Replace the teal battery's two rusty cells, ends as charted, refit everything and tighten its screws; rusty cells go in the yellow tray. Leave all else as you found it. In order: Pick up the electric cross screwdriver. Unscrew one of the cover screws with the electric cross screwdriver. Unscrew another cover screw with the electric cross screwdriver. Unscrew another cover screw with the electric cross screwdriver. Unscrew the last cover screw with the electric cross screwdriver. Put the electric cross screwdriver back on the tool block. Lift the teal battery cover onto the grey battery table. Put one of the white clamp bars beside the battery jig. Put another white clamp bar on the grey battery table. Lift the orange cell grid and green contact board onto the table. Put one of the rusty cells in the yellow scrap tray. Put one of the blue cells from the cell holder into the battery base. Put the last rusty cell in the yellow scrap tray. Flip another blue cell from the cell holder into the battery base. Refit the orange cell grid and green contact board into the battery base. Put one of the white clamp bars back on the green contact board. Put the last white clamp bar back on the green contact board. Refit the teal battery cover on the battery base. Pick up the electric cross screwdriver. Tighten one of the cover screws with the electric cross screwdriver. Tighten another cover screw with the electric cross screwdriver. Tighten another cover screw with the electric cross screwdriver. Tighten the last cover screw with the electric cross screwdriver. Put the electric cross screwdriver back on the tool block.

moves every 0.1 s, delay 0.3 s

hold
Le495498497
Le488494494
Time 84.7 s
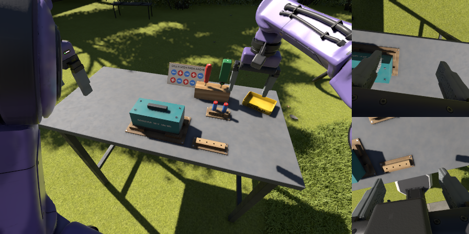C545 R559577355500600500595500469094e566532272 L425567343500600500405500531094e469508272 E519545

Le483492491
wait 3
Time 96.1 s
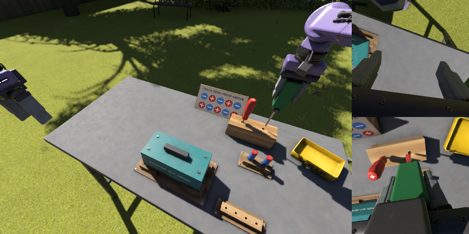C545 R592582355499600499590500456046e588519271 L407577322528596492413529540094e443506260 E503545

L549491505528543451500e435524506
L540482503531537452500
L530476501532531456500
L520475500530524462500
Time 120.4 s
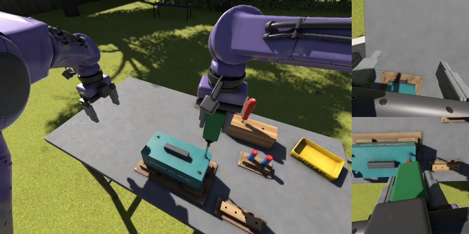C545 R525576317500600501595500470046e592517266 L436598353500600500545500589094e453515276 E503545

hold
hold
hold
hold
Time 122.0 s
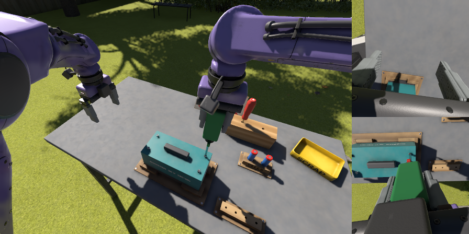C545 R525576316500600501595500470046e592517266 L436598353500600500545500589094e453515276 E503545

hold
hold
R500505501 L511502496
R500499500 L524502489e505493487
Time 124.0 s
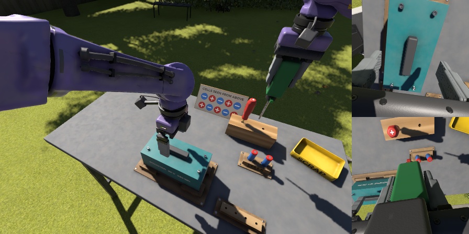C545 R577561346499600499591500460046e602526268 L499601321499600500545500589094e451508263 E503545

R510555505
R503546501
R499527499
R498513499
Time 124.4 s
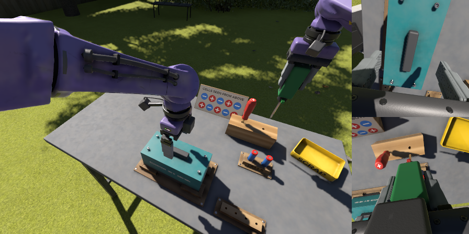C545 R592573354499600498590500456046e604533274 L501601320500600500545500589094e451508264 E503545

hold
hold
hold
R500507500 L500514499500500500460
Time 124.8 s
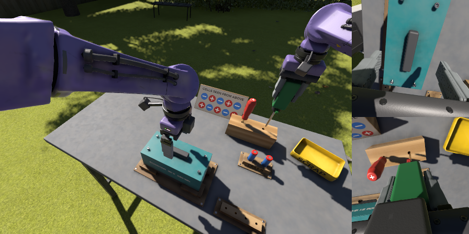C545 R592583355500600499590500456046e608536273 L501601320500600500545500589094e451508264 E503545

R500515500 L500527499500500500460
R500525499e508511500 L499537499500500500460
R499530500 L499535500500500500490
R500534499 L499524499
R500536499
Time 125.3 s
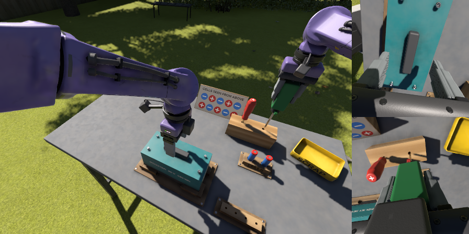C545 R592585355500600499590500456046e609537274 L501605320500600500545500589055e452509265 E503545

R500530499 L500503499
R500522499
R499512499
hold
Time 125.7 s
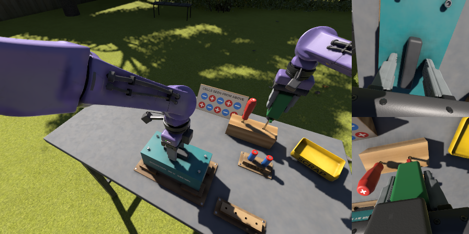C545 R592596355499600499590500456046e611541273 L501614320500600500545500589045e455511268 E503545

hold
hold
hold
R500498499
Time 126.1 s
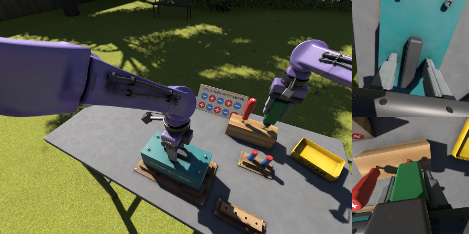C545 R592602355499600499590500456046e612543274 L501614320500600500545500589045e455511268 E503545

hold
hold
R500498499
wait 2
R500499499500500500520 L500500500500500500460
L500500499500500500460
L500500499500500500469
hold
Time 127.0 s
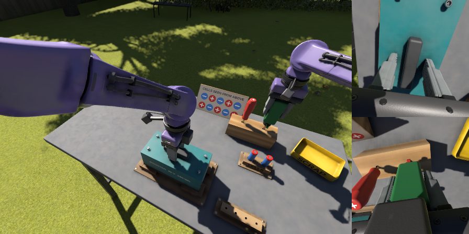C545 R592602354499600499590500456046e612543273 L501614320500600500545500589044e455511268 E503545

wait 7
R500501501
hold
hold
hold
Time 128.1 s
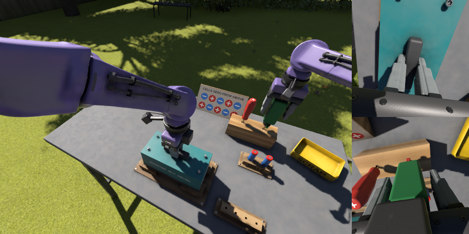C545 R592602354499600499590500456066e613543274 L501614320500600500545500589019e455511269 E503545

R499488500 L500497500
R500476500e498495499 L500495500
R500461500 L500492500
R500454499 L499491500
R500456500 L500493500
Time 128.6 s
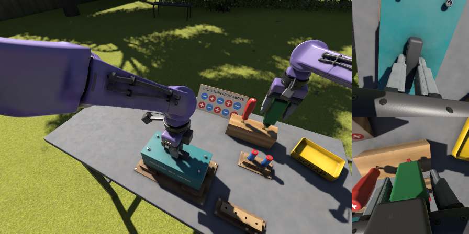C545 R592602355499600499590500456066e612543274 L501614320500600500545500589019e455511269 E503545

R500465500
R500479500 L500498500
hold
hold
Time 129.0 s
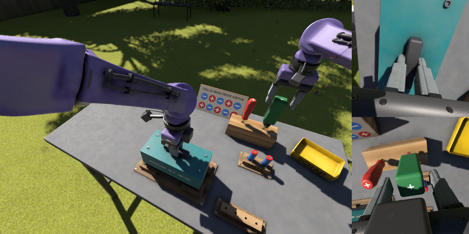C545 R592588355499600499590500456066e610539273 L501612320500600500545500589019e454510268 E503545

hold
hold
R492494497500493500528 L500485500
R482490493500486500500 L500469500
